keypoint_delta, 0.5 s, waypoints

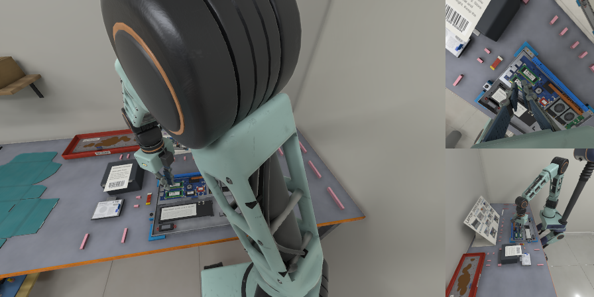R -197 508 348, 1 100 0, 41 0 91, 11. Base. Camera 1384, 0 69 72, 100 0 0

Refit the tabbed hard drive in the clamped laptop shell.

R410501443483499513511500489 B500500500
